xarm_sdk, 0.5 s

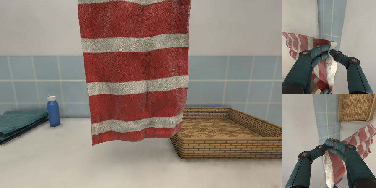R 485 -102 551, 82 0 -57, -57 -1 -82, 0, tips 0 -7 143, 12 -2 141, -12 7 144. L 477 112 549, 82 1 -58, 58 0 82, 0, tips 0 8 144, 12 -6 145, -12 -7 145. Base. Head 0 10. Camera 201 0 295, 99 0 -17, 0 -100 0
right.set_servo_cartesian([484.7, -101.6, 551.2, -124.4, -0.2, -89.7])
right.set_gripper_position(0)
right.move_thumb(0.0, -6.6, 142.9)
right.move_index(11.5, -2.3, 140.7)
right.move_middle(-11.5, 7.3, 144.4)
left.set_servo_cartesian([476.6, 111.5, 548.9, 125.3, -0.4, 90.3])
left.set_gripper_position(0)
left.move_thumb(0.0, 8.5, 143.6)
left.move_index(11.5, -6.4, 144.5)
left.move_middle(-11.5, -6.9, 144.5)
base.move(0.0, 0.0, 0.0)
head.move(0.0, 9.9)

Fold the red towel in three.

right.set_servo_cartesian([485.0, -101.4, 551.2, -124.6, -0.2, -89.7])
right.set_gripper_position(2)
right.move_thumb(0.0, 12.3, 131.6)
right.move_index(11.5, -7.4, 137.8)
right.move_middle(-11.5, -9.4, 137.3)
left.set_servo_cartesian([476.9, 111.8, 548.9, 125.3, -0.4, 90.3])
left.move_thumb(0.0, -12.8, 131.4)
left.move_index(11.5, 9.0, 136.8)
left.move_middle(-11.5, 8.7, 137.5)
base.move(7.5, 76.9, 0.1)
